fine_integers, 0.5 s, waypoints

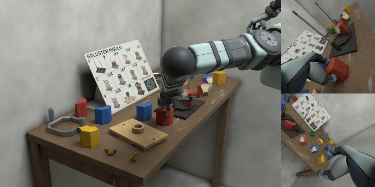R 438 -290 322, 0 0 -100, 94 34 0, 43, tips 13 11 104, 20 67 105, 5 67 105, -8 34 55. L 416 290 60, 19 -10 -98, -90 39 -21, 28, tips 13 -18 104, 20 -59 105, 5 -59 106, -8 -34 56. Base. Camera -493 1042 598, 77 -53 -36, -56 -83 0
43840,-28969,32150,17990,25749,45,4345,1259,1121,10444,2005,6712,10538,537,6739,10538,-812,3408,5534,41570,28987,5980,-16579,25308,-2819,2789,1282,-1841,10444,1975,-5928,10545,529,-5853,10551,-834,-3376,5588,0,0,0

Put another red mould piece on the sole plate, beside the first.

43821,-28966,32155,17990,25748,47,4356,1265,1127,10445,2013,6719,10536,535,6769,10551,-811,3347,5475,41490,28977,6321,-16583,25316,-2803,927,1481,-4400,9582,1890,-4580,10159,431,-4546,10021,-835,-3386,5255,0,0,0
